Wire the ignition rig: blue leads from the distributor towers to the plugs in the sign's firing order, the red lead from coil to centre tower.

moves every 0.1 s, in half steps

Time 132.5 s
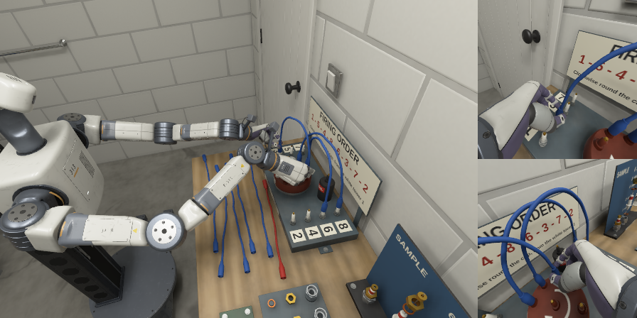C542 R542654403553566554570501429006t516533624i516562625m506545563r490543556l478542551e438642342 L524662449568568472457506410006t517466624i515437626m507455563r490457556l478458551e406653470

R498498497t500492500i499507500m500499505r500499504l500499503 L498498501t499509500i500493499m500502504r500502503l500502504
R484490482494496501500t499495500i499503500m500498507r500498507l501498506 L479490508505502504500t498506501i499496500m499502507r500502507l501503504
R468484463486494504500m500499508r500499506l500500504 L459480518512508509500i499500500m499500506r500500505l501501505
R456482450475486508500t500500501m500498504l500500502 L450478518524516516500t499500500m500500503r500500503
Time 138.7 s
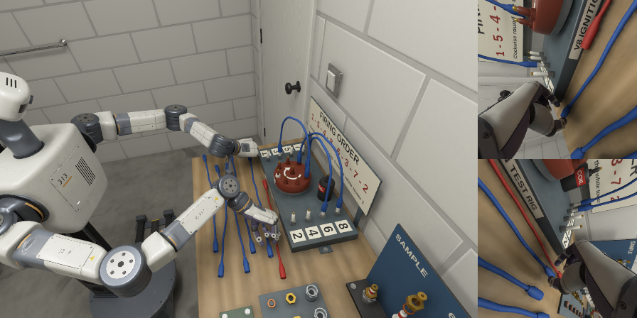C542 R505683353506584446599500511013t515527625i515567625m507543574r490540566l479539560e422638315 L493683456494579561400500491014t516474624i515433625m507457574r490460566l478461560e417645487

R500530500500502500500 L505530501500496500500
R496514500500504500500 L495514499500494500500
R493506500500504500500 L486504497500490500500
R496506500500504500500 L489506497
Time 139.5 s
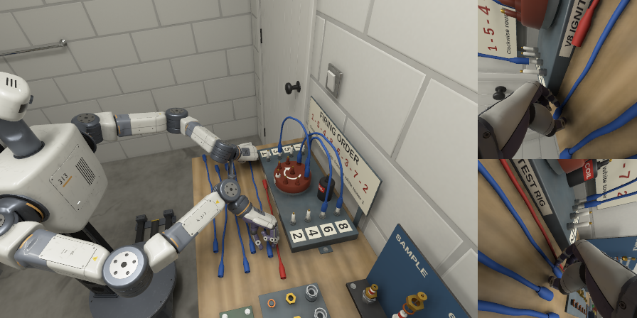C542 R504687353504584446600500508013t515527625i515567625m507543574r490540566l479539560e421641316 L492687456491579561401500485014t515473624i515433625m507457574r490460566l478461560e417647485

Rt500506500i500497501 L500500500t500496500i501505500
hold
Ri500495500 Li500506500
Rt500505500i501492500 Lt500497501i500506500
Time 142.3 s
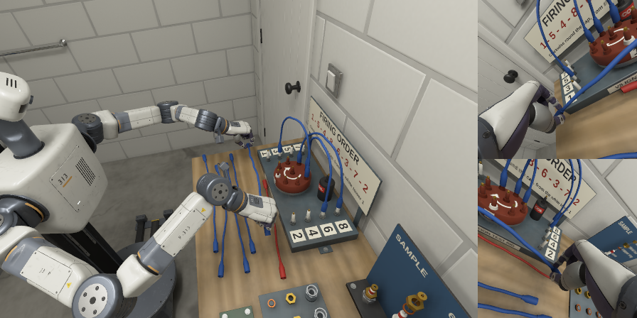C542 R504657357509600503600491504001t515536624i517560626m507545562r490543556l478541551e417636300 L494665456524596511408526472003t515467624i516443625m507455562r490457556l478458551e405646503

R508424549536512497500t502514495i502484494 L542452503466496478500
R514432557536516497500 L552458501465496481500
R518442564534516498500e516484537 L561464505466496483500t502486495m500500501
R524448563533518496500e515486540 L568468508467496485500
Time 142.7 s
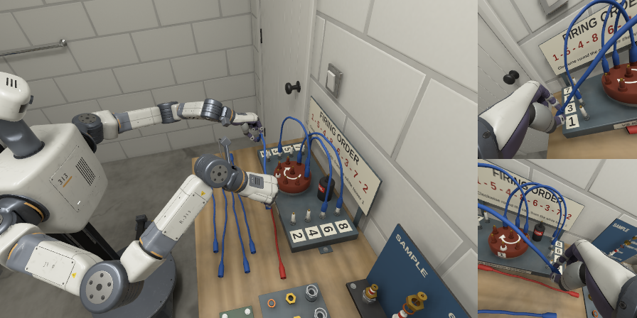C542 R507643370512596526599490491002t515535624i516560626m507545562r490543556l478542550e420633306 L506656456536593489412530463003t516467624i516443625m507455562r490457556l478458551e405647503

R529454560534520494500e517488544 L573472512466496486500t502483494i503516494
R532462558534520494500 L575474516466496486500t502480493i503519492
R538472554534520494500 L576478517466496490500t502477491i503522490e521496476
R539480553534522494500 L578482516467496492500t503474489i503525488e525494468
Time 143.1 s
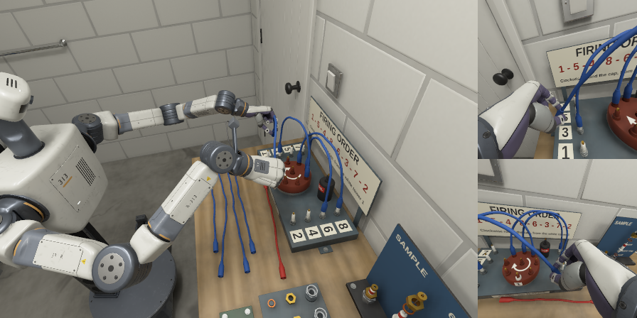C542 R514636383521586546596491474002t515535624i516560626m507545562r490543556l478542550e422631315 L522650459544584468416527453003t516466624i517443625m507455563r490457556l478458551e409647498

R542490550534522494500 L577486515468496494500t504471488i505527487e528494462
R544500546533520492500 L575492513466496495500t505471487i504529485e532490457
R547514544533520492500 L574498507466494497500
R547524539533520492500t503518494i503481493l500500501 L568504501465492500500
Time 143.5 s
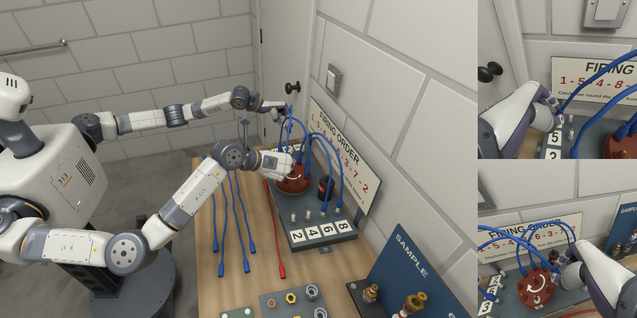C542 R524636393532572561591494459002t515535624i516560626m507545562r490543556l478542550e424633325 L537649460548573451418516445002t515466624i516443625m507455563r490457556l478458551e415644489

R547532535534520491500t504521492i504478491 L561512489466490502500
R544540530533520489500t504524490i505475489 L551518481465488505500
R536544520527518491500t504527489i505473488 L542524472473484505500
R526544505517516494500t504529487i504470485 L531526470483482503500
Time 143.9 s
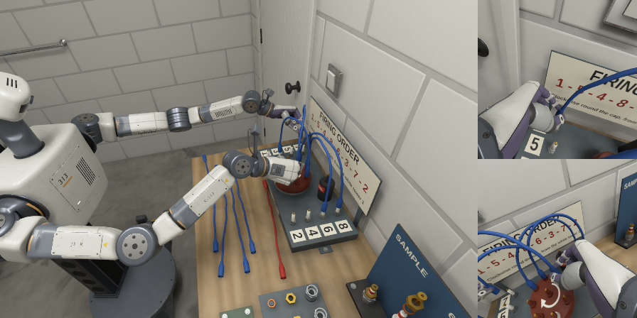C542 R532643399544556570585499447001t515536624i516559626m507545562r490543556l478542551e424640333 L547652456551562440423501436002t515466624i516443625m507455563r490457556l478458551e422641477

R515532493508512498500t504528488i505472487 L518522475494482501500
R505518492502508499500t503520493i504480492l501500499 L509512483498486501500t504478492i504522490
R500506496500504500500t502515495i502485494 L501504495500492500500t503486496i502514495m500500499r500499499l500499499
R499502498500502500500i501484494 Lt503487496i502513495r500499500
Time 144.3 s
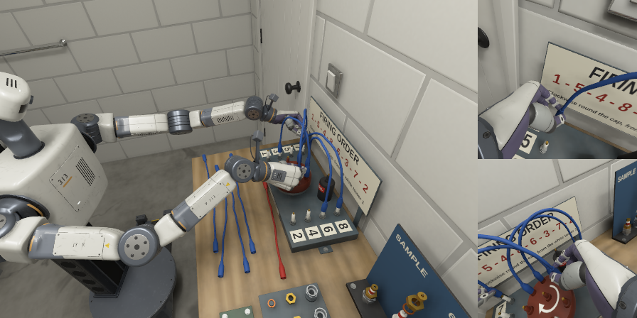C542 R534647397548555569582500443002t515536624i516560626m507545562r490543556l478542550e423643335 L549655453555561444429500430003t516467624i516443625m507455562r490457555l478458550e424642472

Rt503515495 L500502500
R500500500 Ll501501500
hold
hold
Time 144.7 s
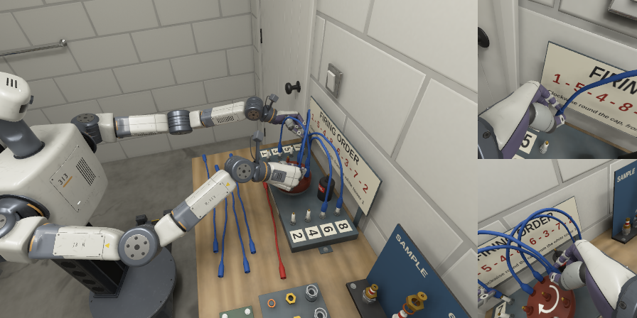C542 R534647397548555568582500442002t516535624i516559626m507545562r490543556l478542550e423643335 L549655453555561444429500430003t516467624i516442625m507455562r490456556l478458550e424642472

hold
hold
R501510502t502518493i503482493l500500501 L502508503t503483495i503516494m500500501
R504518502t502519493i503481493 L503518505t503482494i503517493
R503526501502500496500 L500524504501500497500
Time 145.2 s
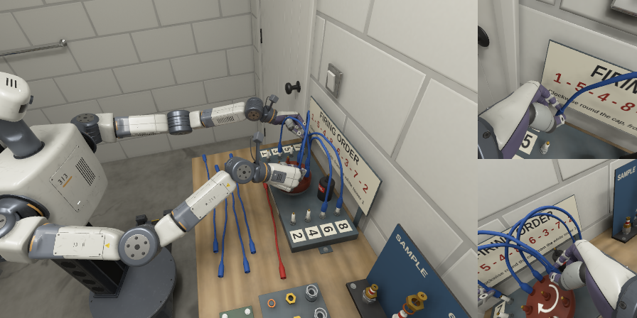C542 R534649398548555568582500442002t516536624i516559626m507545562r490543556l478542551e423644335 L549656454555561444429500430003t516467624i517442625m507455563r490456556l478458550e424643472

R500524500505500492500 L498526501501500495500
R496530498505500492500 L498530501
R499532498e495518491 L500534500503498498500
R502540496500504500500t501521492i504479492 L500540500503496501500
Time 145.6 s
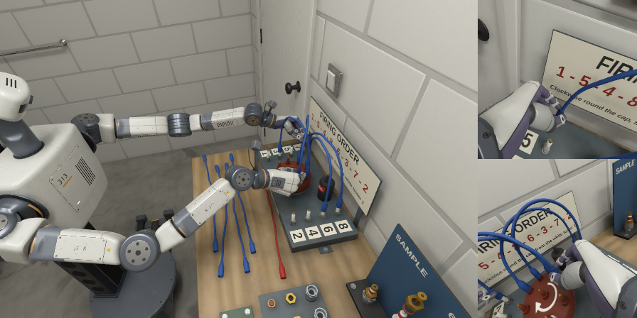C542 R534653398551550570582497442002t517536624i515560626m507545562r490543556l478542551e422648333 L549661454558560445429503430003t517467624i516443625m507455563r490456556l478458550e423646473

R506548499499508503500t501524490i505475489 L503550501503494505500t501478492i503521491
R508550502499514505500t501528488i505471487 L505552501501488506500t501475490i504524489
R511552503498518508500t500531485i505467483 L507556500501482509500t500471487i503528486
R511554503496522509500t501534483i507464481e500500523 L509554499501480509500t499468485i500531483
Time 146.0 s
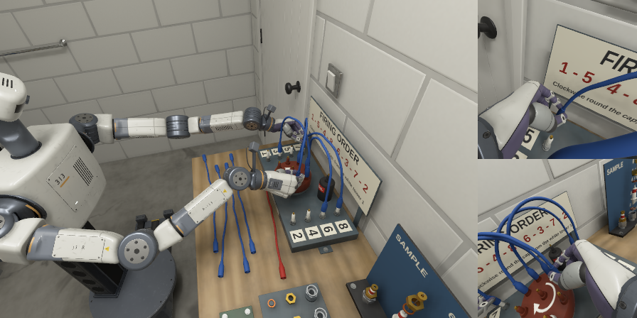C542 R533654397557549566577497436001t520536624i517560626m507545562r490543556l478542551e421650336 L548663454562560449435504424002t519466624i518442625m507455563r490456556l478458550e422648471

R512554504496520509500t501537480i507461477e501496521 L509552499502480508500t501465482i505535480
R511546503497514507500e500500512 L507546500502486508500t502464482i507536479
R509534504499508505500e499500503 L507536500501492506500
R507520503500504504500e501502497 L507522500500496504500t502465482
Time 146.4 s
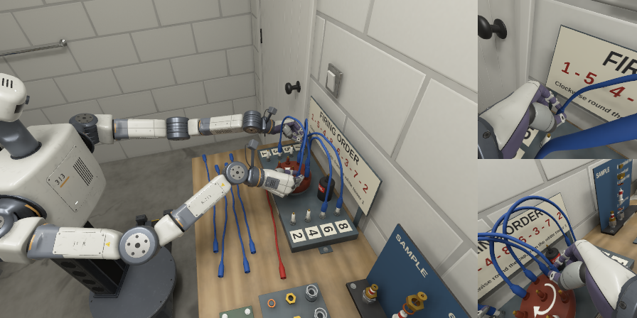C542 R533655397563549560571497429000t520537624i517560626m507545562r490543556l478542551e422648337 L548663454566560455442504419002t518465624i517442625m507455563r490456556l478458550e422649470

R505508501501502502500 L504510500501498502500
R504508502 L504508500
R504508502
R504510502499500503500
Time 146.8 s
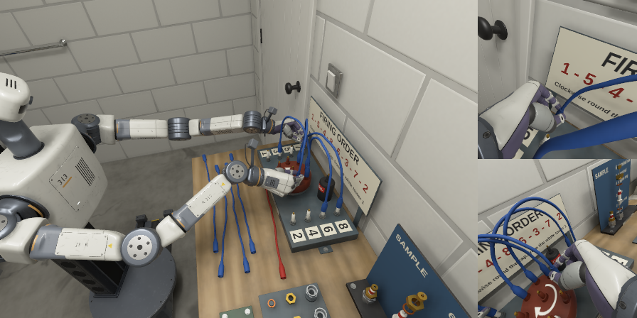C542 R533655397563549560570497429000t518537624i516560626m507545562r490543556l478542551e422649336 L549663454567560456442504419002t516465624i516442625m507455563r490456556l478458550e422650471

hold
hold
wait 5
R503506501t502521491i504477490 L503506501498500501500t502479492i504522491
R501502502500500500500t500502499i500498499 L501502502t500498499i500502499e500494507
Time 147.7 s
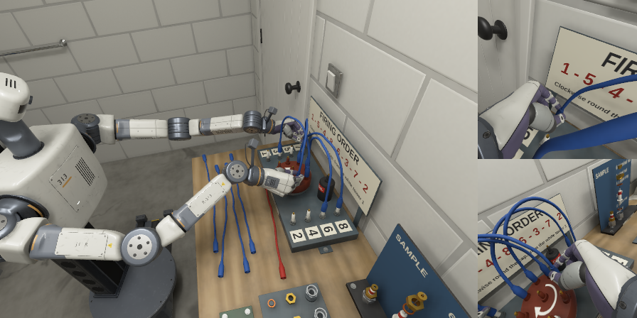C542 R533655397563549560570497429001t518537624i516560626m507545562r490543556l478542551e422648336 L549663453567560456442504419002t516465624i516442625m507455563r490456556l478458550e422650471

R501500502t500498500i500502500 L501502502500500500500t500502500i500498500
Rt500496500i500504500 Lt500504500i500497500
Rt500491500i500507500m500500502r500499502l500499501 Lt500507500i500493500m500500502r500501502l500501501
R499498498t499491500i500507499m500499505r500497503l500499502 L497498502t499507500i499492500m500502504r500502503l501502505
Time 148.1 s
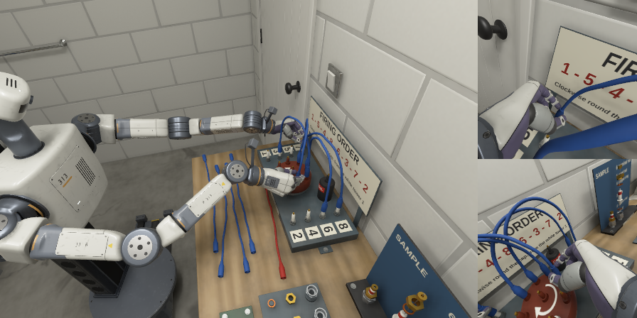C542 R533655398563549560570497429008t517532624i515565626m507545563r490543556l478542551e422648336 L549663454567560456442504419009t516470624i516438626m507455563r490457556l478459551e422649472

R482492483t498494500i499503499m500497506r500498506l501498505 L476490514t499504500i499495500m500503505r500502507l500501504
R461486463t498498500m500498508r500500505l501499503 L450478525t499501500m499501506r500501504l501502504
R441478440499500503500i500498500m499500506r500500503l501498505 L420468534500498500500l501501505
R431472427498500504500r500500502l500499504e481518402 L398460531499496503500m500500504r500500502
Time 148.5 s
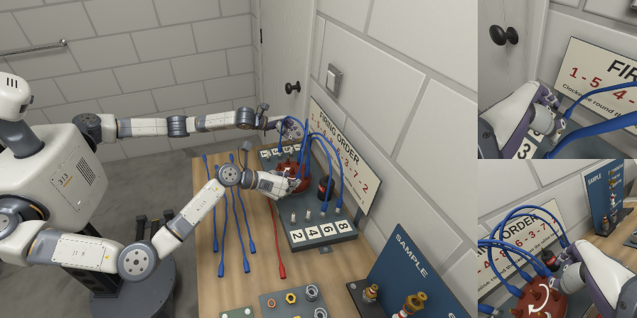C542 R527652391563550560570497429014t515526624i515568625m507542571r490541562l479540556e420652326 L540659458567560456443504418014t515474624i515433626m506457570r490459562l479461556e416653483

R426468421496500505500r500500502l501499503e477508400 L384460525499494503500m500500502e440518590
R425468419494500506500m500501502r500500502l500500502e473502404 L381462516499494503500m500500502r500500502e439510581
R428466420495500508500r500500502e470498411 L381466504499494503500m500500502r500500502e445506568
R431468420495500508500e468494416 L380468495499494503500m500499502l500500501e451502555
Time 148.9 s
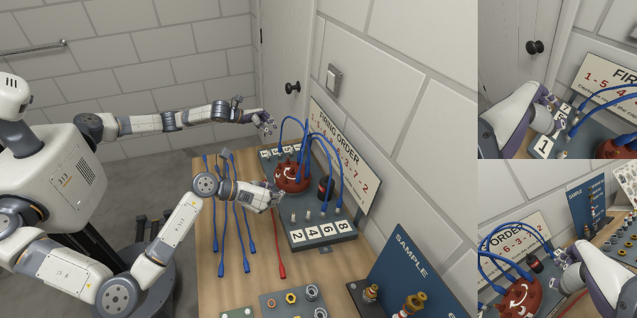C542 R512645374561554558570497428014t515526624i515567625m506544574r490541565l478539559e415653306 L516651462568561459447503415014t515474624i515433626m506458572r490459564l479461559e404656499

R436474422495500508500r500499501e467492422 L381468485500492504500e459498544
R442480427495500508500r500499501e465490430 L383470477499492505500m500499501r500501501e469496533
R445492433496500509500e463492436 L383474468499492505500e478496522
R451506438495500510500 L386486462499490505500r500501501e488500512
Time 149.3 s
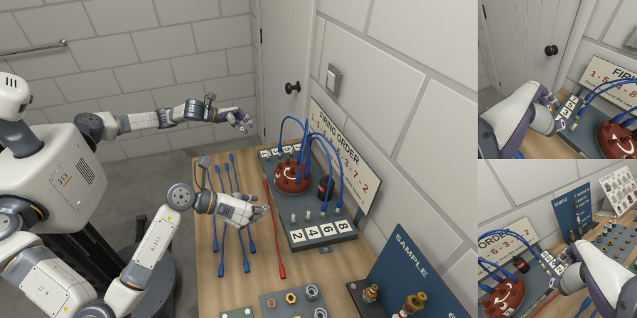C542 R499641359559558556570499428014t515526624i515567625m506544574r490540566l478539560e408652291 L491645457569562463452501412014t515474624i515433626m507457574r490459566l479461560e396656506

R464528452494500509500 L407506462500490504500
R479542468494500509500 L435526469500490504500
R491542485 L465534481
R497528495498500504500 L488528491499496503500
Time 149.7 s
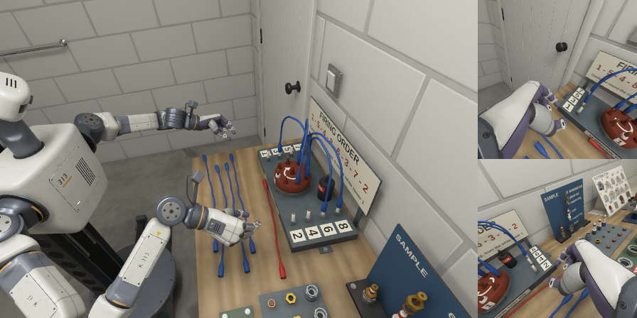C542 R494648351555564554570500428014t515526624i515567625m506544574r490540566l478539560e402653285 L477648451570564468458501409014t515474624i515433626m507457574r490460566l479461560e395659506

R500514500 L499514498
hold
R500502500
hold
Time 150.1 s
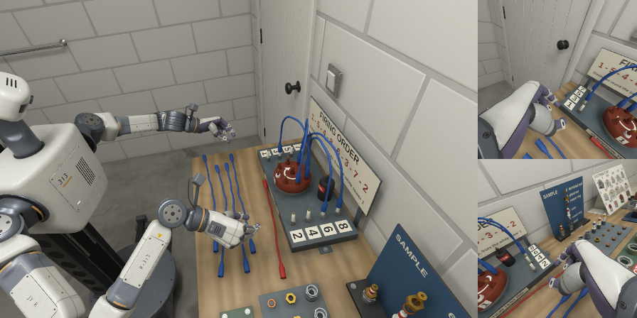C542 R493650351555564553570500428014t515526624i515567625m506544574r490540566l478539560e402654284 L476650451570564468459500409014t515474624i515433626m507457574r490460566l479461560e395659506

R500500500 L500500500
hold
R499498498 L501502497500502500500 B500500501
R497500495 L502502496 B500499502
R496500493500502500500 L502500496 B501498504
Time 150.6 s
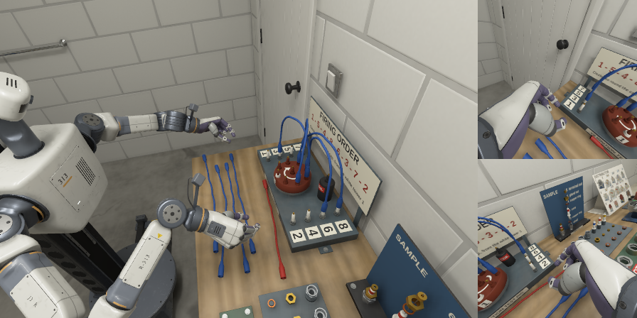C542 R493650351555564553570500428014t515526624i515567625m506544574r490540566l478539560e402654284 L476650451570564468458500409014t515474624i515433626m507457574r490460566l479461560e395660506

R498500492 L503498493500502500500 B501498505
R497500490500502500500 L506500491 B500497506
R494500490500504500500 L505500490500504500500 B500497507
R492500486 L504500488500504500500 B501496509
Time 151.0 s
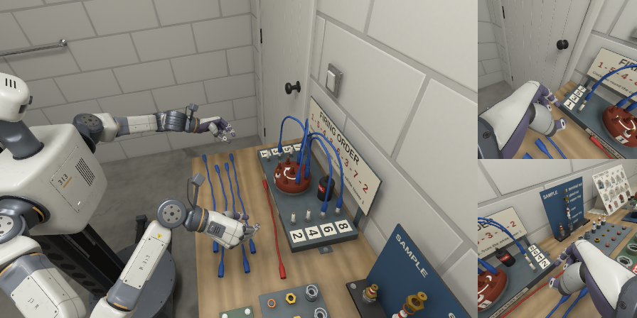C542 R493650351555564553569500428014t515526624i515567625m506544574r490540566l478539560e403654283 L476650451570564468458500409014t515474624i515433626m507457574r490460566l479461560e394660505

R493502485500504500500 L507500489500504500500 B501496510
R492502484500504500500 L509502488500504500500 B501495511
R491500482500506500500 L510500485500506500500 B501495512
R489500481500506500500 L509500483500506500500 B501495513
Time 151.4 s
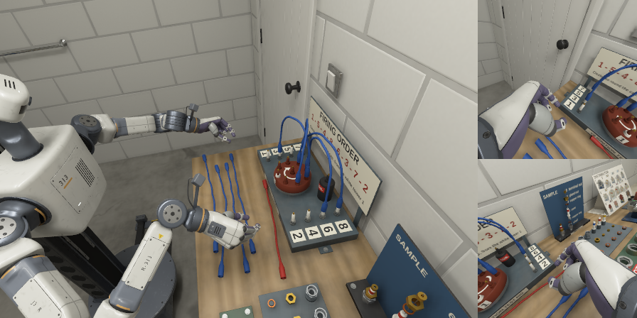C542 R493650351555564553569500428014t515526624i515567625m506544574r490540566l478539560e405655282 L476650451570564468458500409014t515474624i515433626m507457574r490460566l479461560e392660504

R490500480500506500500 L510500482500506500500 B501494514
R489500478500506500500e490492483 L512500481500506500500 B501493515
R490500476500506500500 L513498478500506500500 B501493516
R487500475500506500500 L513500478500506500500 B501493517
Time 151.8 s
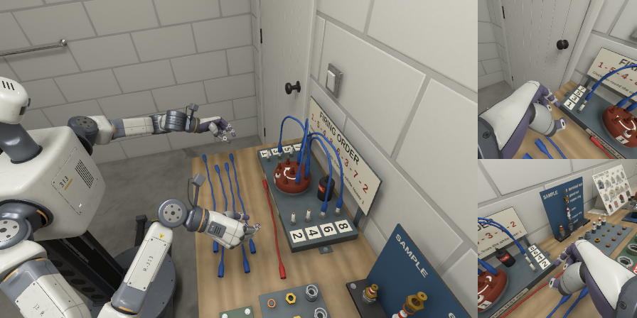C542 R494650351555564553570500428014t515526624i515567625m506544574r490540566l478539560e408654280 L476650451570564468458500409014t515474624i515433626m507457574r490460566l479461560e390661502

R487500475501508502500 L514500477500508500500 B501492518
R486500473500508500500 L515500479500508500500e510496494 B501491519
R487500471500508500500 L516500476500508500500 B501491520
R486500469500508500500 L517500474500508500500 B500491520
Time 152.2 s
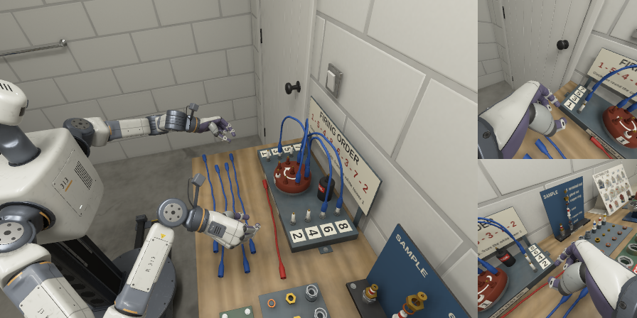C542 R494650351555564554570500428014t515526624i515567625m506544574r490540566l478539560e412654277 L477650451570564468458500409014t515474624i515433626m507457574r490460566l479461560e387660499

R487500471500508500500 L517502474500510500500 B500491521
R486500469500510500500 L517500474500510500500 B501490522
R488500468500510500500 L521500473500510500500 B501489523
R488502468500510500500 L522500470500510500500 B500489523
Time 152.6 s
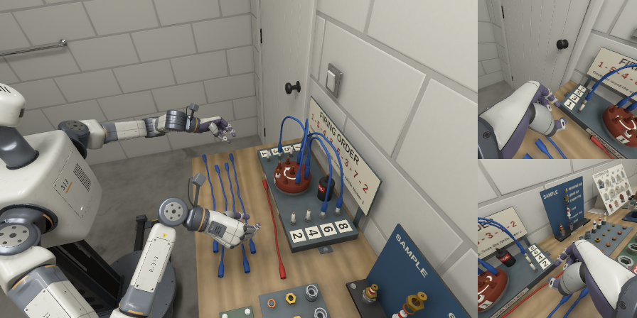C542 R494650351555564553570500428014t515526624i515567625m506544574r490540566l478539560e417654275 L477650451569565468458500409014t515474624i515433626m507457574r490460566l479461560e383661496

R487500466500510500500 L520498471500508500500 B499489523
R485500467500510500500 L520498471499510498500 B499489524
R485500467500510500500 L523500472499510498500 B500489525
R487502466498510501500 L525502471500510500500e517494490 B500489525
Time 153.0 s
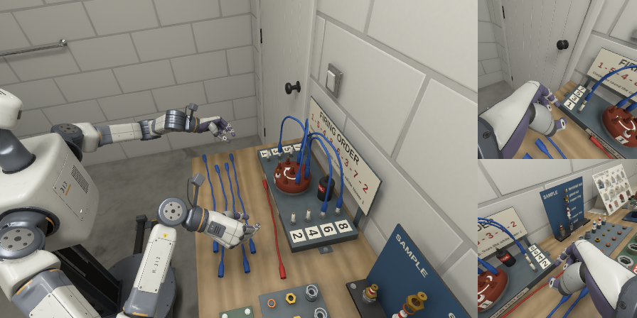C542 R493650351555564553570500428014t515526624i515567625m506544574r490540566l478539560e421653273 L476650451570564468458500409014t515474624i515433626m507457574r490460566l479461560e379661492

R488500465498510501500 L525502471500510500500 B499489525
R488498465500510500500e486488476 L522498470500510500500 B499488525
R487498466500510500500 L524498469500510500500 B498488525
R488502465500510500500 L526500470500510500500 B498488525
